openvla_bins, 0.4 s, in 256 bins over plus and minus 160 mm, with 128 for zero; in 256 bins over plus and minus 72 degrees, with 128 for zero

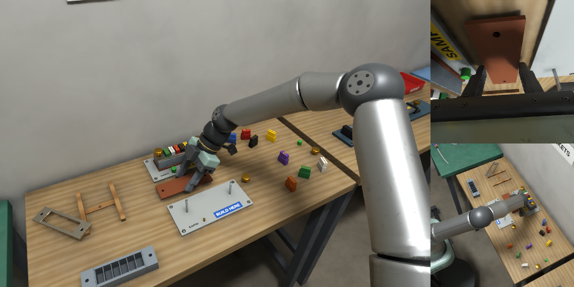R -90 108 821, -53 79 30, 47 57 -67, 53. Camera 632, 3 -77 -64

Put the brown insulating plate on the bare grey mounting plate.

157 109 81 128 127 127 99
